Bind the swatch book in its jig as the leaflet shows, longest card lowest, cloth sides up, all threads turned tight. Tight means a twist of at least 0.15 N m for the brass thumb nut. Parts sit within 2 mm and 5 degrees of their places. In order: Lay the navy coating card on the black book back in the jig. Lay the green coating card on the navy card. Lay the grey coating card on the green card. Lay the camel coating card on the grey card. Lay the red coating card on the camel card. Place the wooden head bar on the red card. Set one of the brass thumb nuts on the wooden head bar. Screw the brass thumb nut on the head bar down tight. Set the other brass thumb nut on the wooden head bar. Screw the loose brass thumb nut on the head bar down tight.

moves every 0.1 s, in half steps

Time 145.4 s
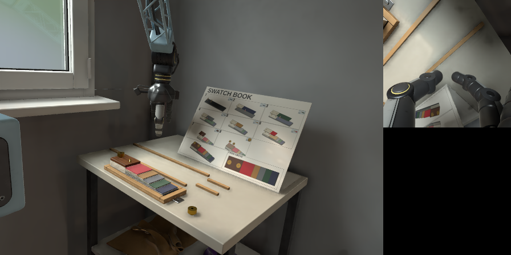C514 R475563497499600499495501600016t500479676i530625657m500519678r470624657e462435399

R469502597
R472502588
R474506580
R482510566
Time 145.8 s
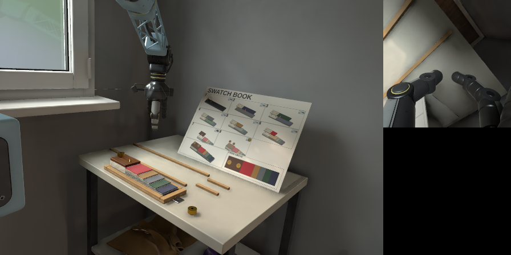C514 R469563513500600498494502600016t500479676i530625657m500519678r470624657e456455408

R487518546
R494520526
R497512510
hold
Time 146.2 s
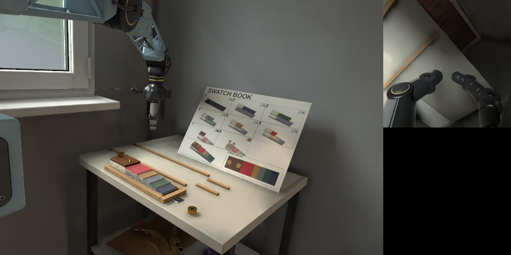C514 R467566522500600499494501600016t500479676i530625657m500519678r470624657e452469411

hold
R502500501
hold
R500500500
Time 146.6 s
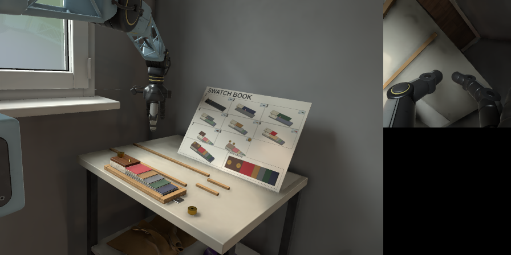C514 R467566522500600499494501600016t500479676i530625657m500519678r470624657e452469411

hold
Rr500498502
Ri500499501r500487510
hold
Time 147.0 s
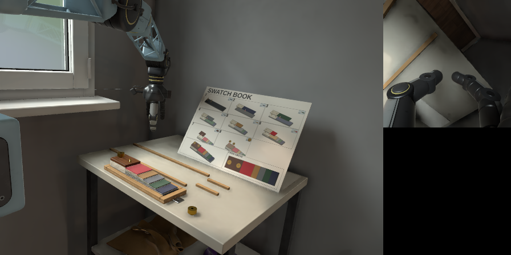C514 R467566522500600499494501600016t500479676i530625657m500519678r470622659e452468411

Rr500487510
Rr500487509
Rr500486508
Rr500486508
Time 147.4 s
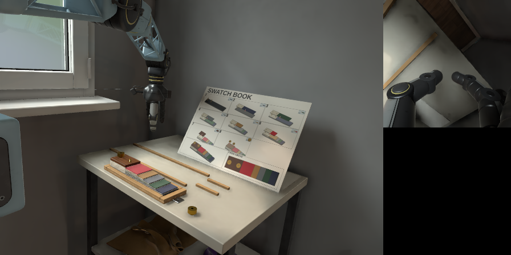C514 R467566522500600499494501600016t500479676i530624658m500519678r470605672e452468411

Rr500486507
Rr500486506
Rr500485506
Rr500485505
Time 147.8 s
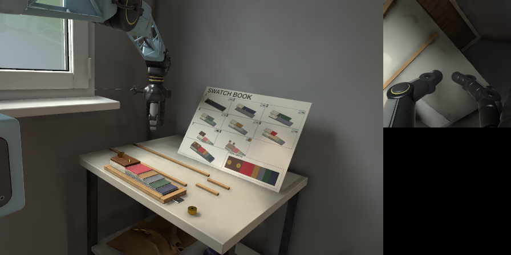C514 R467566522500600499494501600016t500479676i530624658m500519678r470588680e452468411

Rr500486504
Rr500489503
Rr500491502
R502496497500498500500r500493501
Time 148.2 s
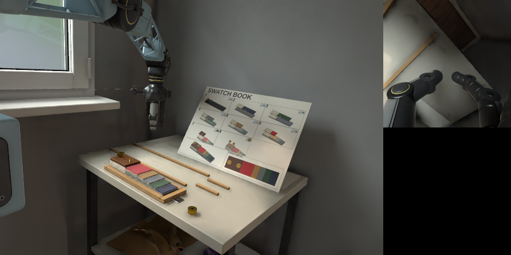C514 R467566522500600499494501600016t500479676i530624658m500519678r470574684e452468411

R504486489r500494500
R508480475501496498500r500495500
R513482454502490497500r500495500
R518488437500484496500r500494500
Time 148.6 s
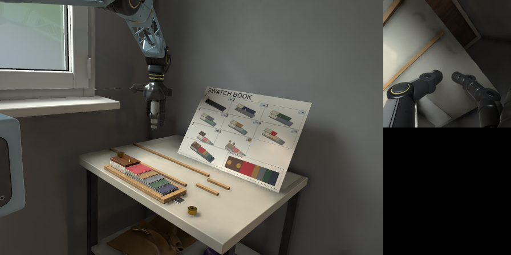C514 R468564519501600500492500600016t500479676i530624658m500519678r470567684e454457409

R522492423500480493500r500494500
R525496413500478493500r500495500
R526498404502478492500r500495499
R532498394502476492500r500495499
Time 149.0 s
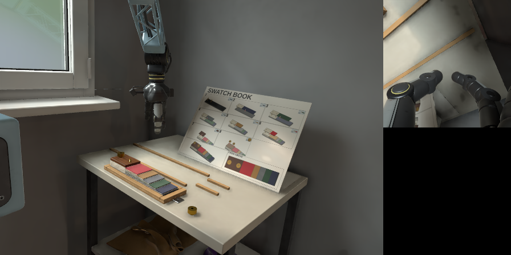C514 R473563501506600502476500597016t500479676i530624658m500519678r470560684e458436400

R534498386501472491500r500495499
R533498380502470489500r500495499
R534498381503470490500r500495499
R534498381503472490500r500495499
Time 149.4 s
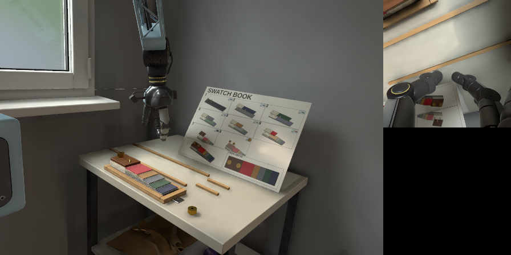C514 R480563478512599507457499590016t500479676i530624658m500519678r470554682e461416389

R536498382503472490500r500495499
R533500383503472490500r500495499
R532498382504472493500r500495499
R535498379504472493500r500496498
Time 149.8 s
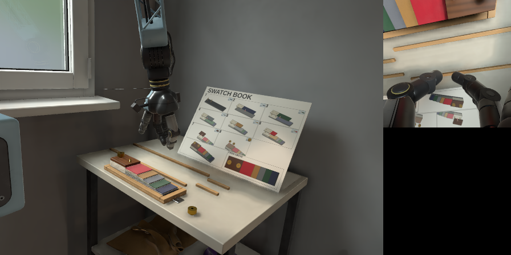C514 R487563454517598513440499580016t500479676i530624658m500519678r470548681e462403377

R537500380505470491500r500496498
R536500382505470491500r500496498
R533500383507472492500r500495498
R537500380507472492500
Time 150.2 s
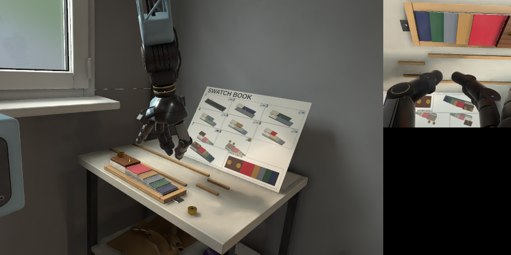C514 R495563431518596521425500566016t500479676i530624658m500519678r470543679e461393368

R535500379506472494500
R536500382507472495500
R536502382507472495500
R534508381508472493500
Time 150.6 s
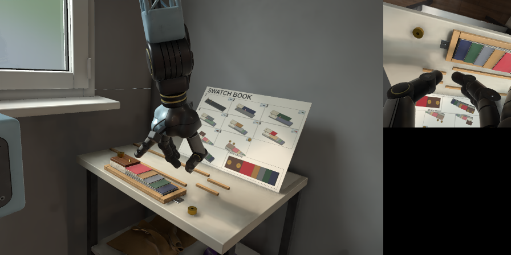C514 R501562410517594529414499552016t500479676i530624658m500519678r470541678e459389363

R532518394508472493500
R527540418507476495500
R518556450505482499500
R509556477503490499500
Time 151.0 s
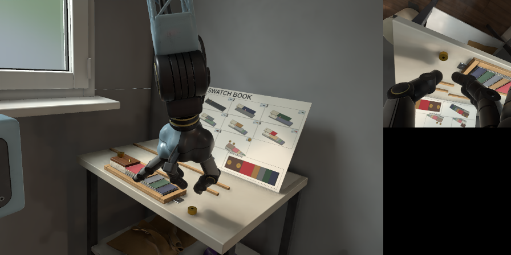C514 R507569391513591538406500534016t500479676i530624658m500519678r470540678e464396369

R501540494
R501520498501498498500
R500506500
hold
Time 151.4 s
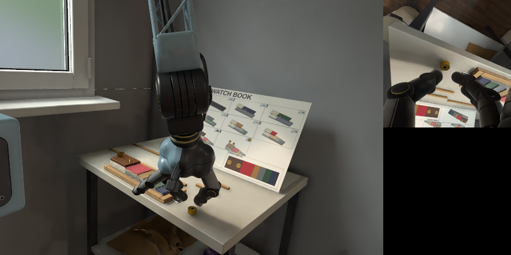C514 R507575390513591539405500532016t500479676i530624658m500519678r470540678e466401374

hold
hold
R500502500
R501506498
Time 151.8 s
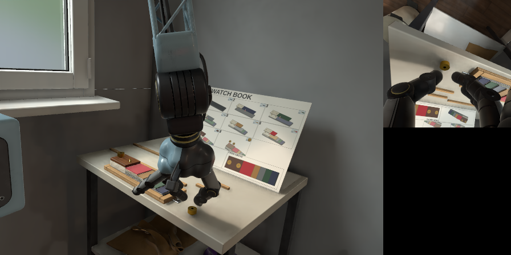C514 R507575390513591539405500532016t500479676i530624658m500519678r470540678e466401374

R504510498
R505510496
R505510496
R502510497
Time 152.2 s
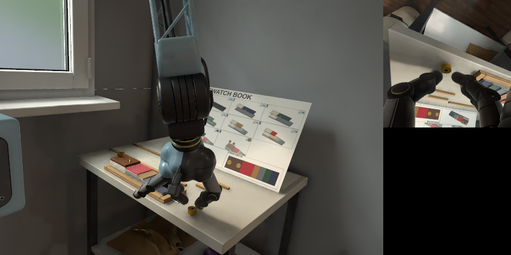C514 R508577389513591539405500532016t500479676i530624658m500519678r470540678e467403376

R501510498
R501508498
R501508498
R500510500
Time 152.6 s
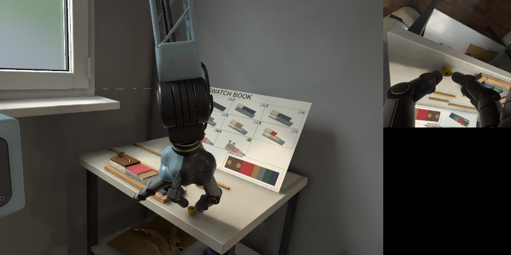C514 R508578389513591539405500532016t500479676i530624658m500519678r470540678e468405377

hold
hold
R500500500
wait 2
Rt500512498m500491498
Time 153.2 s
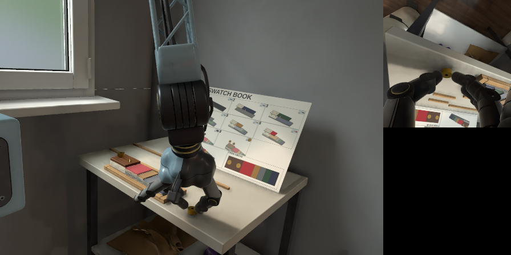C514 R508580389513591539405500532016t500479676i530624658m500519678r470540678e468406378

hold
Rm500491498
Rt500510498m500491498
Rt500511498
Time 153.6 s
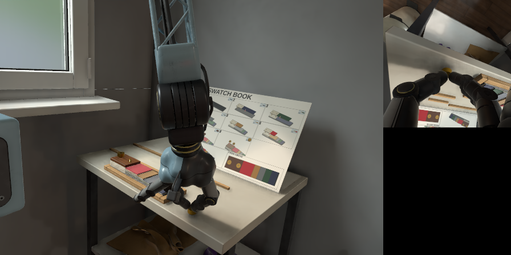C514 R508579389513591539405500532000t500489674i530624658m500513677r470540678e468406378

Rt500512497m500491498
Rt500512496m500489497
Rm500488495
Rt500510495m500487495
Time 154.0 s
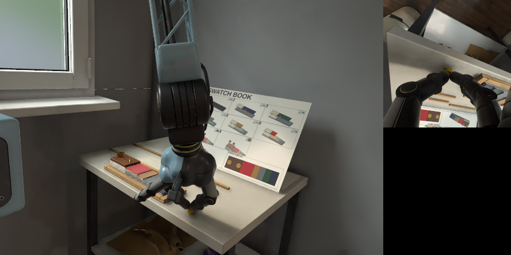C514 R509579389513591539405500532000t500492675i530624658m500514679r470540678e468406378

hold
hold
R497504510
R494504518
R491504532
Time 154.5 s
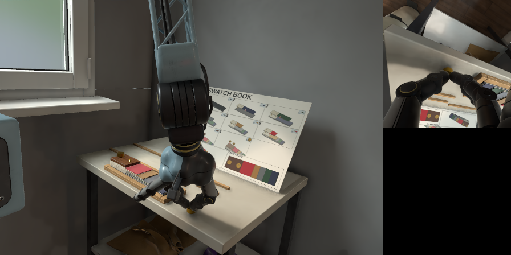C514 R508579390513591539405500532000t500492675i530624658m500514679r470540678e467406378

R489504542
R488504553
R486504559
R485504561
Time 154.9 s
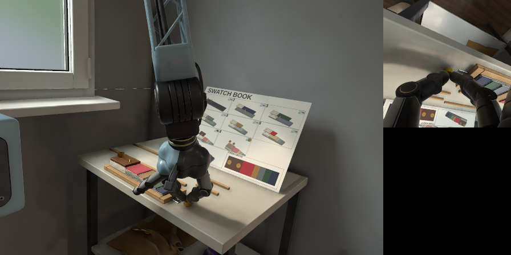C514 R506579399513591539405500532000t500492675i530624658m500514679r470540678e464405379

R484504563
R484504563
R479506569t500503497
R483506564t500503495
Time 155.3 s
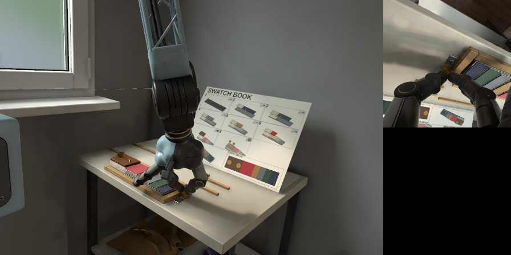C514 R504579410514591538405501532000t500487676i530624658m500509677r470540678e460405380

R481506572t500509492m500491496
R479506569t500516490
R483504562t500509497m500496499
R488504553t500506499i500503497
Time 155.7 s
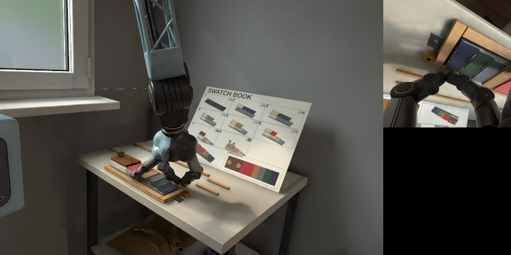C514 R499580422513591539405500530000t500487673i530626656m500506674r470540678e458407382

R501500498500500500500t500505500i500503497
Rt500505499i500500499
Rt500505499
R501502503
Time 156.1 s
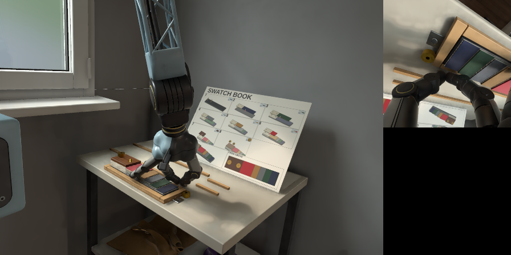C514 R500579422512591539404500528000t500487675i530627655m500506675r470540678e458406382

hold
Rt500498499i500502498m500507503
Rt500491500m500510502
hold
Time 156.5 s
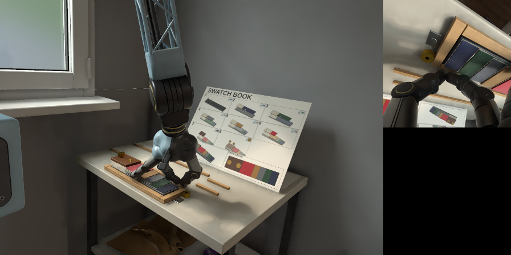C514 R500579422512591539404500529000t500484676i530626656m500507675r470540678e459406382

Rm500510502
Rm500512503
Rm500514505
hold
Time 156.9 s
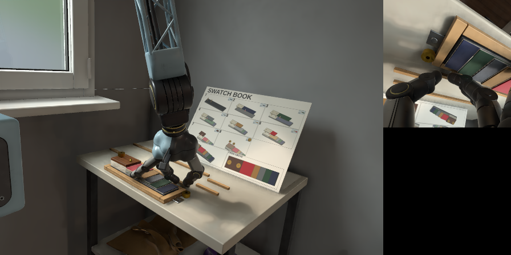C514 R500579422512591539404500529010t500478676i530627655m500511675r470540678e458406382

Rm500514504
Rm500514504
R497504501i500501499m500514504
Rm500514504
Ri500501499
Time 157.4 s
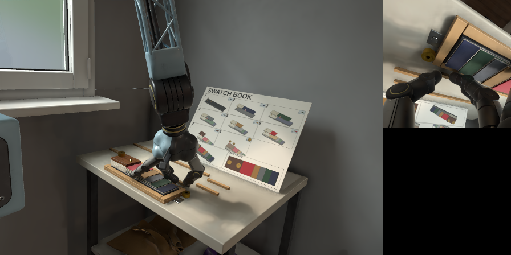C514 R500579422512591539404500529013t500478676i530627655m500514676r470540678e458406382

Rm500514504
hold
R497500501i500501499
R496486502m500514504
R495472509497498501500m500514504
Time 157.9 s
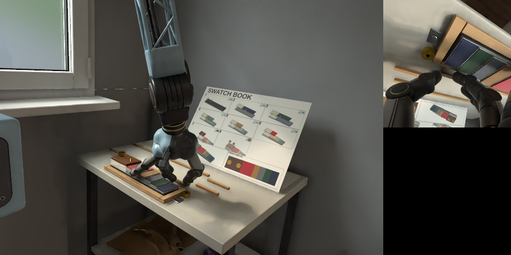C514 R500578422512591539404500529019t500478676i530627655m500520678r470540678e458405381

R494470522495490501500m500513503
R493472535494480503500m500499500
R494478543492478502500m500494499e574482448
R495484536494480503500m500491498e572490456
